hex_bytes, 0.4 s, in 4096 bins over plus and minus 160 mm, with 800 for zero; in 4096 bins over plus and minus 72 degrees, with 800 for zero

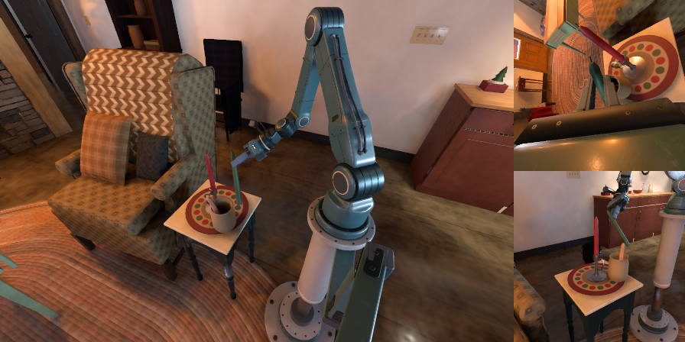R -79 459 608, -80 60 -11, 27 51 81, 16. Camera 1377, 0 63 77, 100 0 0

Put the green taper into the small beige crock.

8455A38FC8EE86A4A9FED
